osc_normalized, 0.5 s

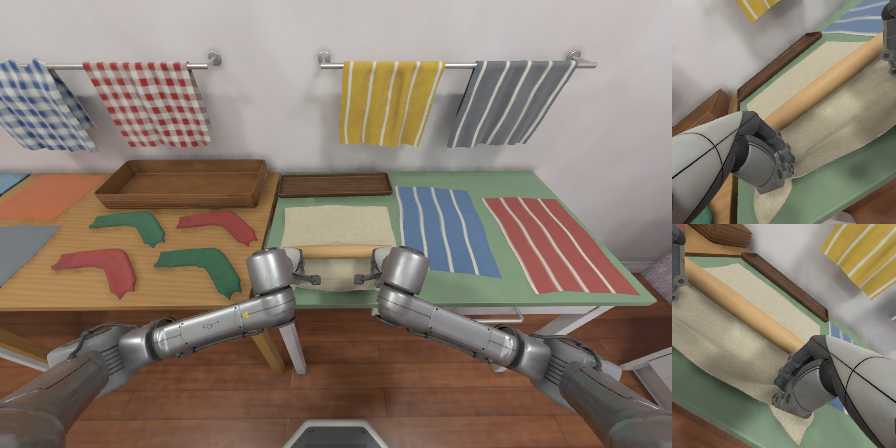R 512 -116 816, -2 0 -100, 100 0 -2, 8, tips 17 39 134, 25 62 135, 7 63 135, -11 61 132. L 512 109 815, -1 -1 -100, -100 0 1, 0, tips 18 -47 131, 26 -60 134, 7 -58 133, -11 -58 131. Base. Head 0 46. Camera 134 0 1427, 70 0 -72, 0 -100 0

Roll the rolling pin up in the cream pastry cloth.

[0.000, -0.005, 0.006, 0.000, 0.000, 0.000, 1.00, 0.005, 0.045, 0.003, 0.001, -0.043, 0.001, 0.001, -0.045, 0.002, 0.000, -0.045, 0.001, 0.002, -0.001, 0.000, 0.000, 0.000, 0.000, 1.00, 0.000, -0.006, 0.001, -0.003, 0.013, 0.000, -0.005, 0.009, -0.003, 0.004, 0.014, 0.000, 0.000, 0.000, 0.000, 0.000, 0.000]
